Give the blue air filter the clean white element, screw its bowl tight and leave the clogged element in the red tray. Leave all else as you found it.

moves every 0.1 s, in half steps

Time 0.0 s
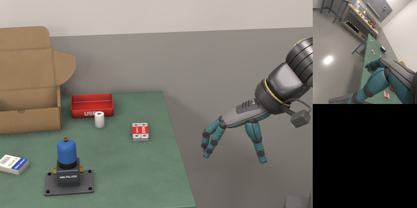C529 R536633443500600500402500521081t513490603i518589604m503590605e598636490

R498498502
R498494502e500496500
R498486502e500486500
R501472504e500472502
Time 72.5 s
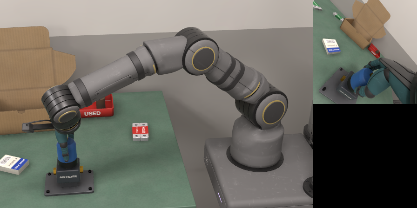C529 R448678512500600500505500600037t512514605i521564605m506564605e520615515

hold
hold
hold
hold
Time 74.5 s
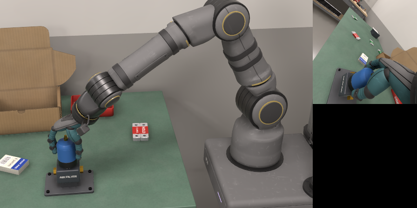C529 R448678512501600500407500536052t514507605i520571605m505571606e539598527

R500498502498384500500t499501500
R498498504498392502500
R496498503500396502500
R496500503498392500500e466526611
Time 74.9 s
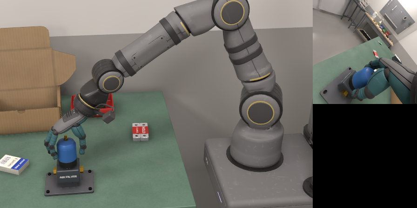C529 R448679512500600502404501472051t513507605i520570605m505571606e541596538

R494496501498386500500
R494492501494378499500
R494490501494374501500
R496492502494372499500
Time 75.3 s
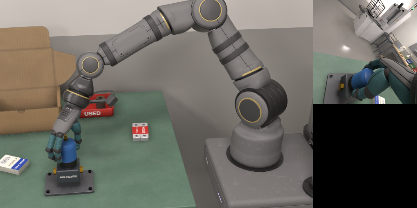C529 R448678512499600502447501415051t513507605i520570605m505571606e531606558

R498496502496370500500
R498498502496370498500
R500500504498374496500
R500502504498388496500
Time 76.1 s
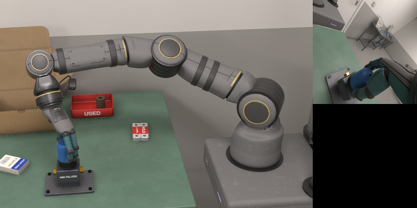C529 R447678512499600500551500414051t513507605i520570605m505571606e508633552

hold
hold
Rt500502500i500497500m500496500
Rt500504500i500495500m500495500
Rm500495500
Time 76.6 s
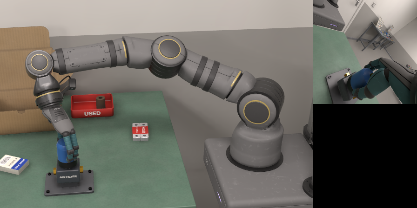C529 R447678512500600500551500414045t513510605i520567605m505567606e507633551

R500500502500502500500t500504500i500495500m500494500
Rt500504500i500495500m500494500
Rt500500499i500499500m500499500
R500498502500502500500t501514498i499493499m500493498
R500498502500506500500t502529493i499486497m500486495
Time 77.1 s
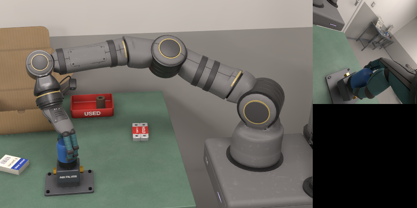C529 R447678512500600500550500414042t513511604i520565606m505565606e508633551

R500498502500524500500t503538487i498481495m499481492
R500498502500548500500i498481495
R500498500500578500500t504538486i498479494m499479492e553446565
R500498500500604500500
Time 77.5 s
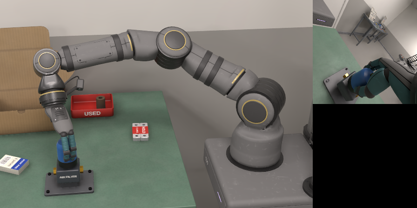C529 R447678512500600501529501404037t513514604i520564605m504564605e512628558

R500498500498620500500
R500498500498626500500
R500500502498626500500
R500500502500626500500
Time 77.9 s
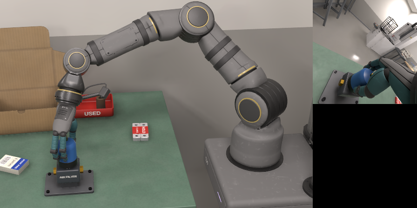C529 R447678512500600501467501405037t513514605i521563605m504564605e527612562

R502502502500626500500
R502502502500626500500
R502502502500618502500
R502500502500610502500
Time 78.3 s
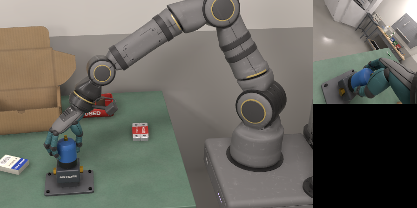C529 R447678512501600501408501460037t513514605i521563605m504564605e538598545

R502500502500606502500
R502500502500606500500
R500498502502610502500
R500500502504616502500
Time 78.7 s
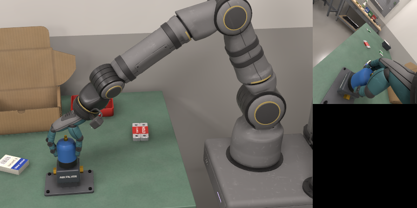C529 R447678512501600499402502521037t513514604i521563605m504564605e541597530

R500498502504622502500
R500498502504626500500
R500498502502628500500
R500500502502626500500
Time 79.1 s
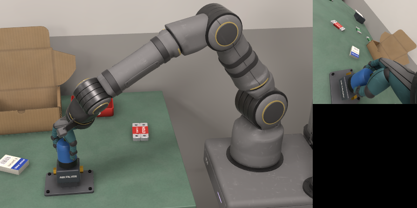C529 R447678512500600499434501575037t513514605i521563605m504564605e533603520

R500500500502622500500e422576458
R502500500502610498500
R502500500502588498500
R502500500502554498500
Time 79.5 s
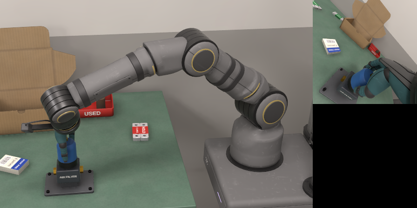C529 R447678512500600499504501600037t513514605i521563605m504564605e521615514

hold
hold
hold
R500498500500500500500t503535489i497481496m500481494
R500498500500496500500t501517497i498491499m501491498
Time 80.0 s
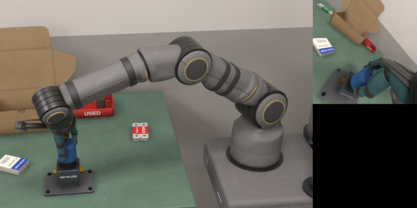C529 R447678512500600500515500599037t513514605i521563605m504564605e518618514

R500498500500482500500t500499500i501500500m500499500
R500500500500462500500t500499500i501501500m500501500
R500500500500430500500t500499500i500501500m500501500
R500500502500402500500t499499500i500502500m500502500
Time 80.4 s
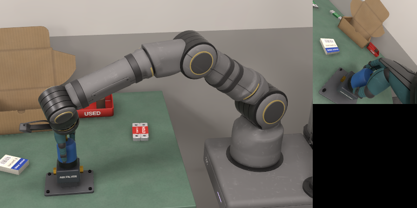C529 R447678512500600500496500600042t514511605i521566606m504566606e522614515

R502498502500382500500t499497499i500503499m500503499
R502498502500374500500t499493499i500508499m500508499
R502498500500372500500t500496500i499505500m501506500
R502498500498372500500i499501500m501502500
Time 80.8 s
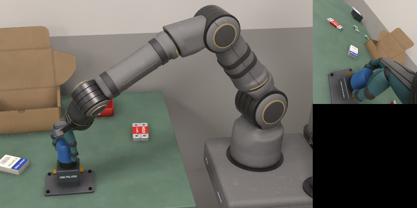C529 R447678512501600500438500578051t513507604i521571605m504571605e534601522

R500498500498376500500t500501500m501498500
R500500502498380500500
R498500502498388502500
R498498504498396502500t500501500
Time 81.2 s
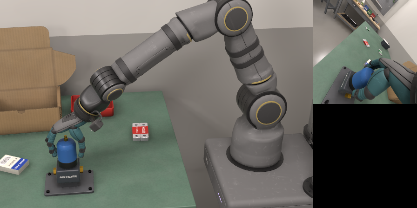C529 R448679512502600501400502508051t513507604i520570605m505571605e541596532

R495498505498398502500
R496498503498392500500e466526613
R496496502496384500500
R496492502494378499500
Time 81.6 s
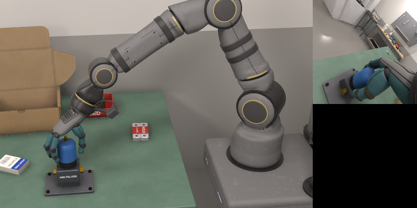C529 R448680512501600503415502447050t513508604i520570605m505571605e536600548

R496490502494374499500
R496492503494372499500
R496496503494372499500
R498498504496372498500
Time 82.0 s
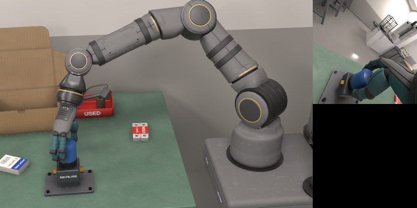C529 R447678512499600501474501403050t513508604i520570605m505571605e524614562

R498500504498376498500
R500502504498388498500
R502502502498410496500
R504502502500444496500
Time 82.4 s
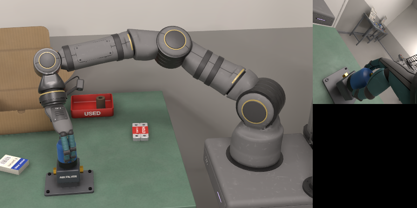C529 R447678512499600500540500409050t513508604i520570605m505571605e510630555

R502500502500472496500
hold
hold
hold
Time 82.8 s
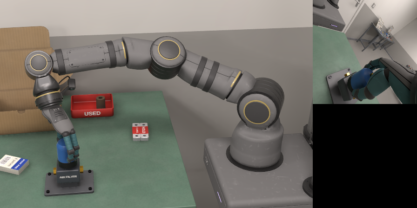C529 R447678512500600500552500414050t513508604i520570605m505571605e507633551

R500500500500502500500t500504500i500496500m500497500
Rt500506500i500494500m500495500
Rm500495500
Rt500501500i500495500m500495500
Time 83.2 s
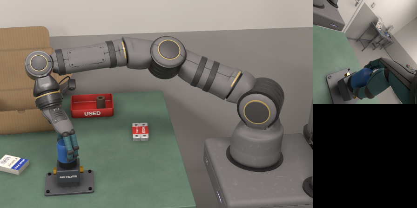C529 R447678512500600500551500414042t513511604i520566605m505566605e507633551

R500498500500502500500t500499500i500501500m500495500
Rt500507499i499497500m500497499
Rt501523496i499490499m500491498
R500500502500504500500t503536490i498483497m499485495
R502498502500524500500t504538487i498481496m499482494
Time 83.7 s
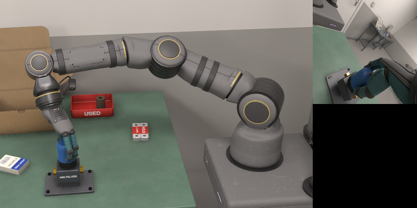C529 R447678512500600500550500413038t513513604i520565605m505564605e507633551

R502498500500548500500t504539486i498479495m499480493
R500498500500580500500
R500498500500604500500
R500500500500618500500t503539485
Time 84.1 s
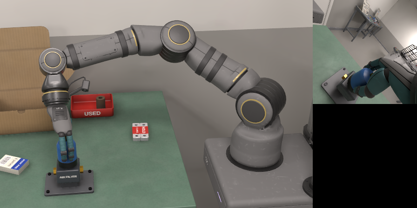C529 R447678512500600500513500401037t513513605i521563605m505564605e515624560

R500500500500624500500
R500500500500626502500
R500500500500626502500
R500502502500626500500
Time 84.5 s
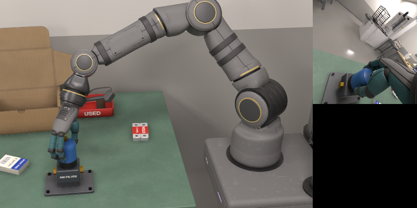C529 R447678512500600501450501413037t512514605i521563605m505564605e530607558

R500504502500624500500
R500502502500616500500
R500500502500608502500
R500500502500604502500t506538485
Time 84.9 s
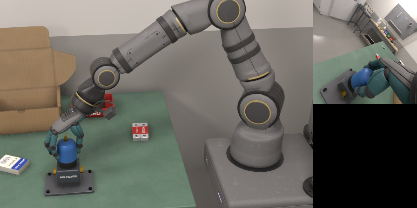C529 R447679512501600500405501468037t511514604i521563605m505564605e540597539

R500500502502606500500
R500500502502610500500
R500500502504616500500
R500500502504622500500e458530445
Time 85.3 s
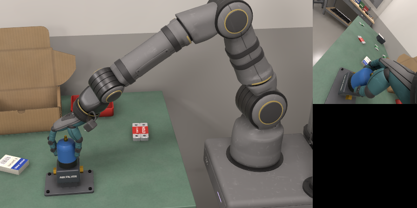C529 R447678512501600498407501538037t513514604i521564605m505564605e540597527

R498500502504626500500
R498500502504626500500
R500500502504626500500
R500500502502622498500
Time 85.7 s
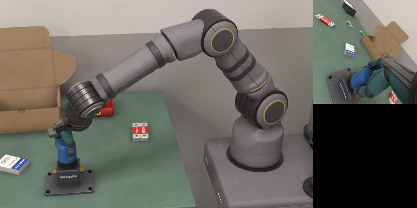C529 R447678512499600499458500591037t513514604i521563605m505564605e530605518

R500500502502610498500
R500500500500588498500
R502500500500554498500
hold
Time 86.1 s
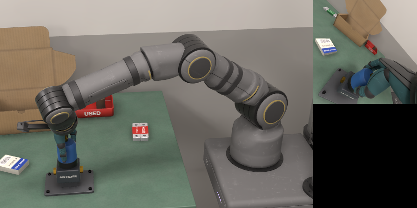C529 R447679512500600500509500600037t513514604i521563605m504564605e519617513

hold
hold
Rt504535488i497481495m500483494
R500500502500496500500t502517497i499491499m500492498
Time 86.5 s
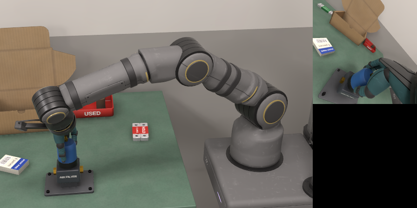C529 R447679512500600500515500599038t513514605i520564605m505564605e519618513

R500500502500482500500t500499500i501500500m500500501
R500500502500462500500i500501500m500501500
R500500500500430500500t499499500i500502500m500502500
R500500500500400500500t499499500i500502500m500502500
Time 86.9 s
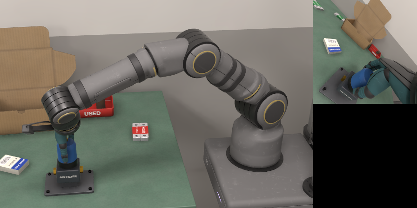C529 R447679512500600500489500599043t513511605i521566606m504566606e522614513

R500498500500380500500t500497500i500504500m500504500
R500498502500374500500t500494499i500507499m500508499
R502498502500372500500t500496500i499504500m501506500
R502498500498374500500t500499500i499501500m501501500
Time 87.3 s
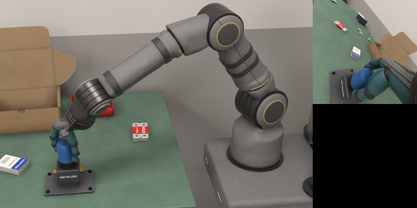C529 R447679512501600501424500565054t513506604i520572605m505573605e535601521

R502498502498376502500
R500498502498380500500
R500498502498388502500t500501500
R498498504498396502500
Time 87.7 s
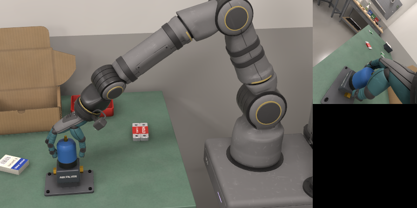C529 R448679512501600501400501500051t513507604i520571605m505571606e541596531

R496498503498398502500t500501500e481510590
R496500503498392500500
R494496501496384500500
R494492501494378499500
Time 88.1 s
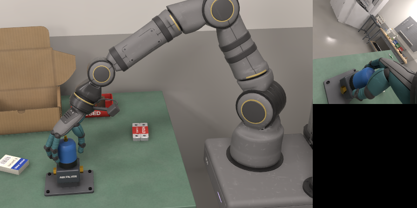C529 R448680512501600502420502440051t513508604i520571605m505571606e537599547

R494490501494374501500
R496492502494372499500
R498496504496372500500
R498498504496372498500
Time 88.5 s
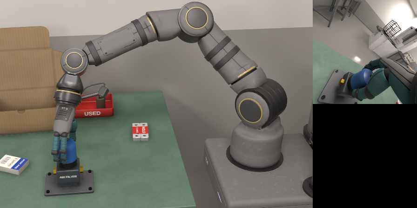C529 R447678512499600501474501403051t513508604i520571605m505571606e524614561

R500500504498376498500
R500502502498388498500
R502502502500408496500
R502502502500444496500
